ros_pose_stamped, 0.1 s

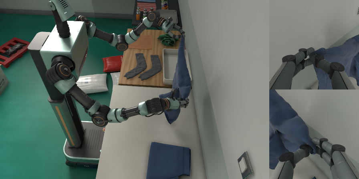R 754 -225 431, 78 50 -38, 62 -71 34, 0, tips 0 -8 146, 12 3 147, -12 4 148. L 744 196 577, 80 -52 -30, -60 -75 -28, 0, tips 0 -2 144, 12 -7 149, -12 -8 142. Base. Camera 507 -972 1336, -4 67 -74, 100 7 1
right_pose: {position: {x: 0.7543, y: -0.2254, z: 0.4314}, orientation: {x: -0.740, y: -0.378, z: -0.553, w: 0.055}}
right_gripper: {position: 0.0000}
right_thumb: {thumb_x: 0.0000, thumb_y: -0.0081, thumb_z: 0.1459}
right_index: {index_x: 0.0115, index_y: 0.0029, index_z: 0.1467}
right_middle: {middle_x: -0.0115, middle_y: 0.0040, middle_z: 0.1480}
left_pose: {position: {x: 0.7443, y: 0.1957, z: 0.5766}, orientation: {x: 0.731, y: -0.342, z: 0.584, w: 0.083}}
left_gripper: {position: 0.0000}
left_thumb: {thumb_x: 0.0000, thumb_y: -0.0022, thumb_z: 0.1437}
left_index: {index_x: 0.0115, index_y: -0.0074, index_z: 0.1488}
left_middle: {middle_x: -0.0115, middle_y: -0.0077, middle_z: 0.1417}
base: {forward: 0.0000, left: 0.0000, turn_left: 0.000}

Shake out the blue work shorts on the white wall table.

right_pose: {position: {x: 0.7637, y: -0.2379, z: 0.4321}, orientation: {x: -0.744, y: -0.372, z: -0.553, w: 0.050}}
right_gripper: {position: 0.0001}
right_thumb: {thumb_x: 0.0000, thumb_y: 0.0231, thumb_z: 0.1258}
right_index: {index_x: 0.0115, index_y: -0.0209, index_z: 0.1322}
right_middle: {middle_x: -0.0115, middle_y: -0.0239, middle_z: 0.1312}
left_pose: {position: {x: 0.7538, y: 0.1845, z: 0.5774}, orientation: {x: 0.735, y: -0.336, z: 0.584, w: 0.078}}
left_thumb: {thumb_x: 0.0000, thumb_y: -0.0274, thumb_z: 0.1252}
left_index: {index_x: 0.0115, index_y: 0.0245, index_z: 0.1310}
left_middle: {middle_x: -0.0115, middle_y: -0.0013, middle_z: 0.1386}
base: {forward: 0.0001, left: -0.0001, turn_left: 0.000}
